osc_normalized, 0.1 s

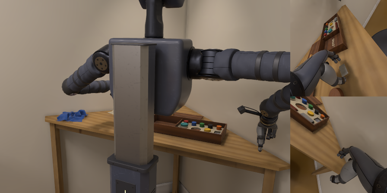R 291 -408 92, 0 0 -100, 100 0 0, 71, tips 15 4 124, 24 90 125, 6 90 125, -10 41 66, -21 39 60. L 453 325 50, -1 0 -100, -26 97 0, 58, tips 15 -11 124, 24 -84 125, 7 -83 125, -10 -40 66, -21 -39 59. Base. Camera -849 -402 550, 87 42 -24, 44 -90 1

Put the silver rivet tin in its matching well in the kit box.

[0.000, 0.000, 0.000, 0.000, 0.000, 0.000, -0.46, 0.000, 0.000, 0.000, 0.000, 0.000, 0.000, 0.000, 0.000, 0.000, 0.000, 0.000, 0.000, 0.000, 0.000, 0.000, 0.000, 0.000, -0.025, 0.000, 0.000, 0.000, -0.21, 0.000, 0.000, 0.000, 0.000, 0.000, 0.000, 0.000, 0.000, 0.000, 0.000, 0.000, 0.000, 0.000, 0.000, 0.000, 0.000, 0.000, 0.000]
